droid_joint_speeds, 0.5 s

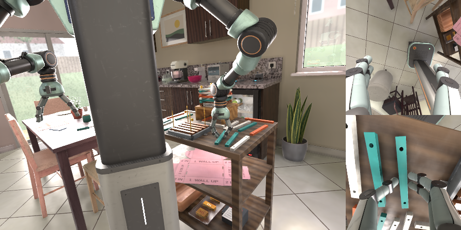R joints -38 39 97 37 -57 -41, 192 -434 21, 0 1 -100, 69 72 0, 20, tips 0 -19 146, 12 18 146, -12 18 146. L joints -29 35 138 31 -102 116, 259 300 221, 0 0 -100, 0 -100 0, 126, tips 0 75 145, 12 -74 147, -12 -74 147. Torso joints 930. Base. Camera -626 -9 385, 94 -21 -26, -24 -97 -9

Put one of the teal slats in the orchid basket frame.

[0.02, -0.02, -0.03, -0.01, 0.00, -0.02, 1.00, 0.000, 0.014, -0.007, 0.000, -0.010, -0.003, 0.000, -0.010, -0.003, 0.00, 0.00, 0.00, 0.00, 0.00, 0.00, 0.00, 0.000, 0.000, 0.000, 0.000, 0.000, 0.000, 0.000, 0.000, 0.000, 0.000, 0.000, 0.000, 0.000]
